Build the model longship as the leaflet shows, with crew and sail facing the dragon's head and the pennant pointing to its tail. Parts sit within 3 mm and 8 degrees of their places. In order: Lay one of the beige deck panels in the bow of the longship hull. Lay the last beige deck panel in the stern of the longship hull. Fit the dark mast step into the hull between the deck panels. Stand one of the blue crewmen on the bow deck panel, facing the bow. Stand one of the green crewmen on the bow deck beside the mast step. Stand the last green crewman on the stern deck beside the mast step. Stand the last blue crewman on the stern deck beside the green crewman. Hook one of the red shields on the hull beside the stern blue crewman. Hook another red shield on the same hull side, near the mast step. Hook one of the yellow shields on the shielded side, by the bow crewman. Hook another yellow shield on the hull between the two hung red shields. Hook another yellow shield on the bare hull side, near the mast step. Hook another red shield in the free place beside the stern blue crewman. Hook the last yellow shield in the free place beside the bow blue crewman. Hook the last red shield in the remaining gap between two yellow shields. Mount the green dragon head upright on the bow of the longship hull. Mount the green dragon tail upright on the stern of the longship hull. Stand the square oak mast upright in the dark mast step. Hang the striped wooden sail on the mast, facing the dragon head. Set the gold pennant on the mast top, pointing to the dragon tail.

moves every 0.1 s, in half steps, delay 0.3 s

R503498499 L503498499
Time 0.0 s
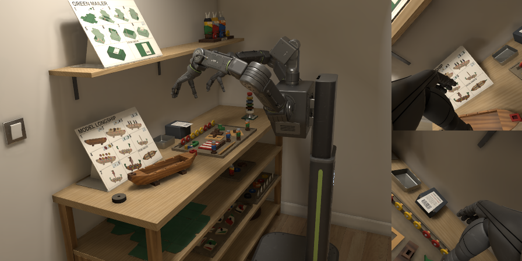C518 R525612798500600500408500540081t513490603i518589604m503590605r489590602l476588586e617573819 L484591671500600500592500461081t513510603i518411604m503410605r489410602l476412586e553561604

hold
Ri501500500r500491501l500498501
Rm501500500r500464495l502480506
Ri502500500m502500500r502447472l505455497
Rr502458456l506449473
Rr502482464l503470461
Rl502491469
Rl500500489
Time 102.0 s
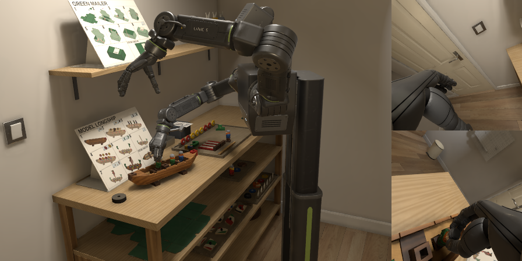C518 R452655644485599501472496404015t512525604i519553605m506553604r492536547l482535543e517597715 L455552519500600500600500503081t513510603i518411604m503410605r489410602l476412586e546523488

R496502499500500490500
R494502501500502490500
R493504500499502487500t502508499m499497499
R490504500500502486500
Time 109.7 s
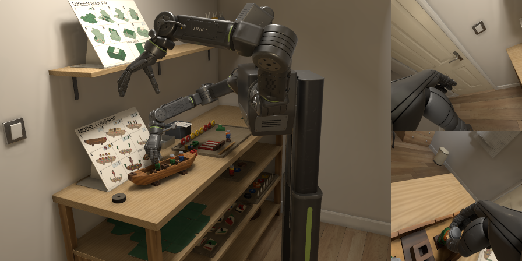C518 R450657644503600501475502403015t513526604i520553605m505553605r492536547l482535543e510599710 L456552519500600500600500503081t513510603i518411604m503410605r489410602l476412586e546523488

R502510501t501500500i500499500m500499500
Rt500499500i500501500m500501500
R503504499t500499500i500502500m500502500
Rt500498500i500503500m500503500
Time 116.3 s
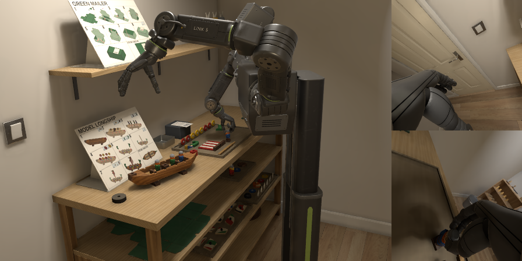C518 R539663758501600500598499522018t513523605i520554605m505554606r492534555l482533550e552559729 L456552519500600500600500503081t513510603i518411604m503410605r489410602l476412586e546523488

R501496498i500497499m500496499r500500498l501500498
R501482498t500505499r500500498l501500498
R499462497502498501500r500500498l500500498
R492436497499492504500t500506499r500500498l500500498
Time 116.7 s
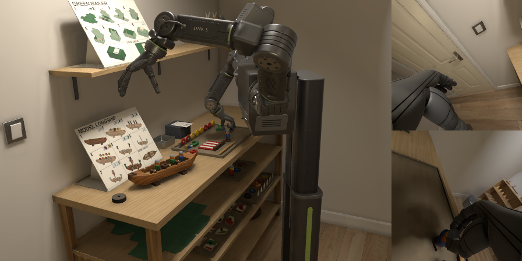C518 R539663758501600500598499522016t513524604i520553605m505554605r492534553l483533548e552558729 L456552519500600500600500503081t513510603i518411604m503410605r489410602l476412586e546523488

R478420497499484509500
R441424491497462522500t500507498i499497499r499501498l500501499
R402440484496442534500t500508498i499496499m500495498l500501499
R370468470495428540500r500501498l500501499
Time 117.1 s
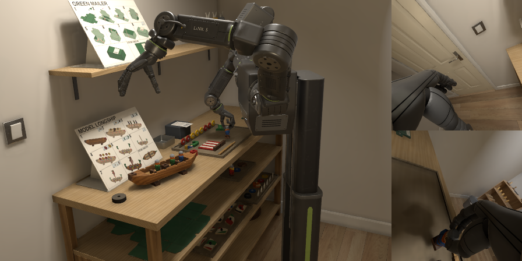C518 R537654758498600500597502526016t513524604i520553605m505553605r492534550l482533546e554551728 L456552520500600500600500503081t513510603i518411604m503410605r489410602l476412586e546523488

R359488458494424542500l500501498
R354500447495424540500
R356502439495428540500
R358500428496430538500r499501499
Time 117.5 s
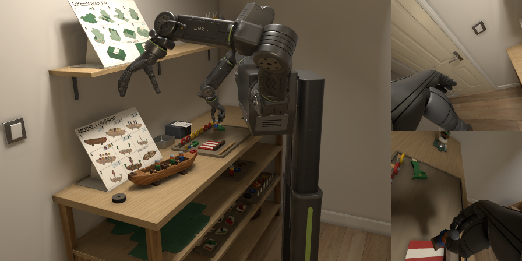C518 R517646754479598493578521559016t513524604i520553605m505553605r492535548l482534544e557545726 L456552519500600500600500503081t513510603i518411604m503410605r489410602l476412586e546523488

R361498420496432538500
R366492412497432537500
R370488407498432535500
R376482402498434535500
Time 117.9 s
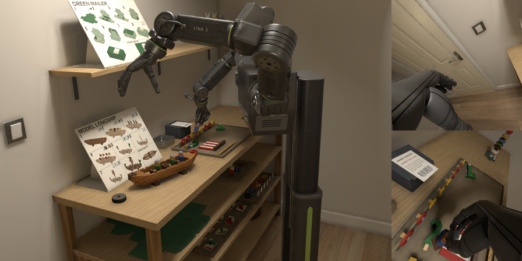C518 R491646742464591478541536584016t513524604i520553605m505553605r491536547l482535543e555550727 L456552519500600500600500503081t513510603i518411604m503410605r489410602l476412586e546523488

R380478395498434535500
R385472388499434533500
R391468383501432534500
R399464378501430534500
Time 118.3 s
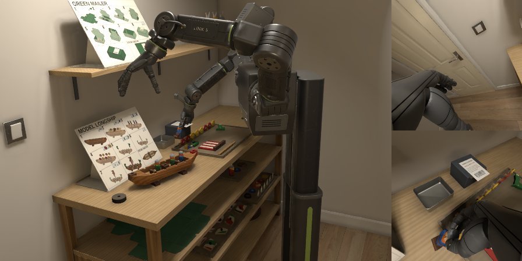C518 R469644725459583461497541591016t513524604i520553605m505553605r491536547l482535543e552559729 L456552519500600500600500503081t513510603i518411604m503410605r489410602l476412586e546523488

R407460374504430534500
R415456368505428535500
R423454364505426535500
R433452360508422534500
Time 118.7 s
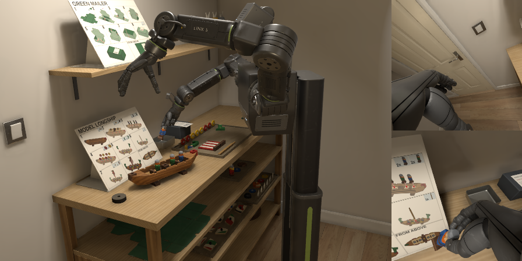C518 R451637704463576446453535581016t513524604i520553605m505553605r491536547l482535543e546570730 L456552519500600500600500503081t513510603i518411604m503410605r489410602l476412586e546523488

R441450356510420536500
R453452352513418538500
R464454353516414537500
R477458359519412537500
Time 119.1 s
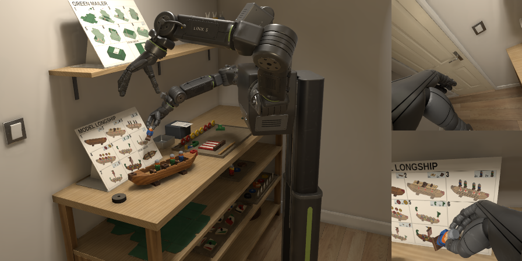C518 R439629680476573436417519552016t513524604i520553605m505553605r491536547l482535543e537583727 L456552519500600500600500503081t513510603i518411604m503410605r489410602l476412586e546523488

R489464367523412535500e428540461
R501472377525414534500e427530458
R509480387528414533500
R517492403532414531500
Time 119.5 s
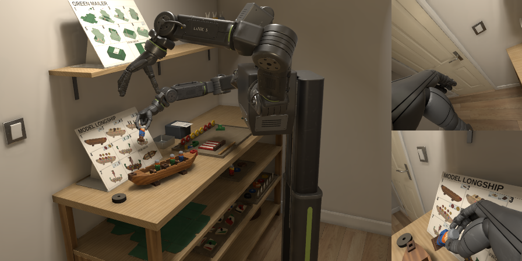C518 R434622656494577437400496505016t513524604i520553605m505553605r491536547l482535543e525592721 L456552519500600500600500503081t513510603i518411604m503410605r489410602l476412586e546523488

R523504416535414531500
R523516434539416531500
R524528451542418531500
R521546469546422529500
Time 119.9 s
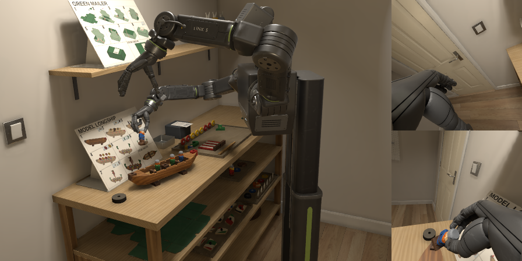C518 R436621639507588453414482453016t513524604i520553605m505553605r491536547l482535543e514596714 L456552519500600500600500503081t513510603i518411604m503410605r489410602l476412586e546523488

R516562484549426528500
R512586496545438523500
R507604504538450519500
R506606506524470511500
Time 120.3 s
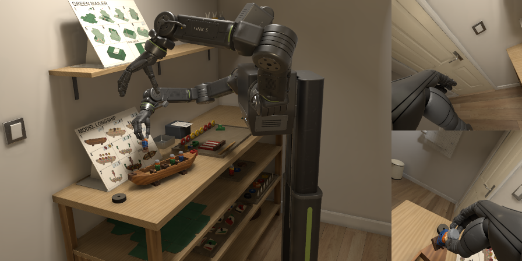C518 R439628633506598482449488415016t513524604i520553605m505553605r491536547l482535543e505598706 L456552519500600500600500503081t513510603i518411604m503410605r489410602l476412586e546523488

R503594507513486506500e498524484
R503574502
R502554501
R502532501
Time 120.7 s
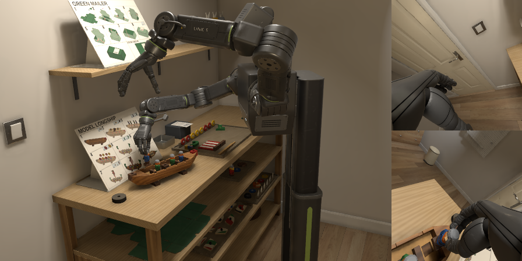C518 R440646634500600500470500405016t513524604i520553605m505553605r491536547l482535543e503603702 L456553519500600500600500503081t513510603i518411604m503410605r489410602l476412586e546523488

hold
hold
R503498499
hold
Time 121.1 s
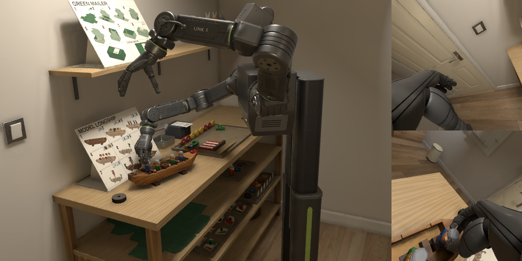C518 R440654635500600501470500405016t513524604i520553605m505553605r491536547l482535543e504605701 L456552519500600500600500503081t513510603i518411604m503410605r489410602l476412586e546523488

hold
R503498507490498500500
R503500514483496500500
R502502518476496500500
R502500518476496500500
R503502514482496498500
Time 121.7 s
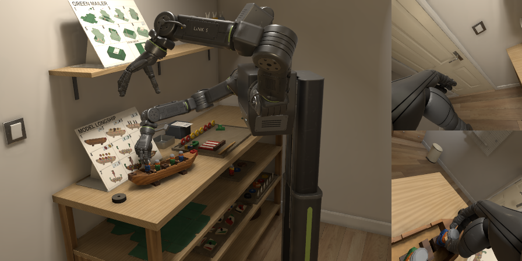C518 R440654635500600498471498404016t513524604i520553605m505553605r491536547l482535543e505605702 L456552519500600500600500503081t513510603i518411604m503410605r489410602l476412586e546523488

R503502507491498499500
R501502503
hold
R502500504
